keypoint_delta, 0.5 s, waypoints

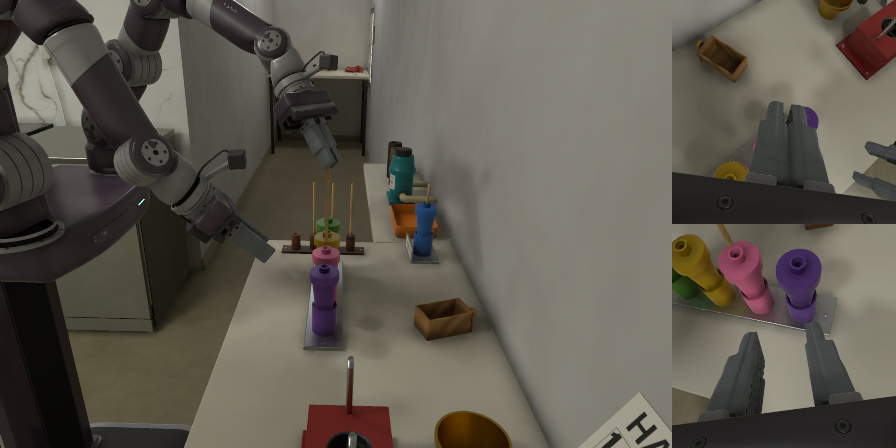R -115 340 704, 66 71 25, 36 0 -93, 34. L -6 215 788, 45 74 -50, -74 0 -67, 4. Base. Camera 519, 1 39 92, 100 -2 0

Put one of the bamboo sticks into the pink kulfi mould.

L500575500503500503497499497
